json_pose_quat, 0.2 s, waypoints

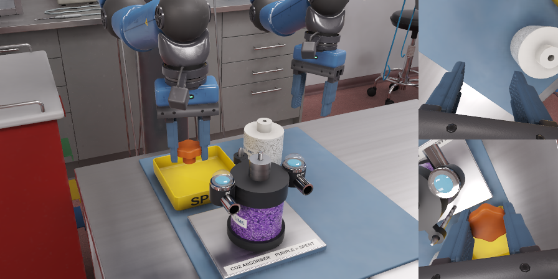R 627 -212 182, 3 0 -100, -31 -95 -1, 39. L 533 107 164, 6 -10 -99, -90 -44 -2, 58. Base. Camera 1210 -449 555, -79 37 -49, 42 91 0
{"right": {"position": [0.627, -0.212, 0.182], "rotation": [0.004, -0.988, 0.156, -0.013], "gripper": 0.039}, "left": {"position": [0.533, 0.107, 0.164], "rotation": [0.024, 0.845, -0.531, 0.053], "gripper": 0.058}, "base": [0.000, 0.000, 0.000]}

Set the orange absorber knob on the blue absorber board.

{"right": {"position": [0.586, -0.280, 0.071], "rotation": [0.000, -0.969, 0.247, -0.002], "gripper": 0.028}, "left": {"position": [0.534, 0.107, 0.164]}, "base": [0.001, 0.000, 0.000]}
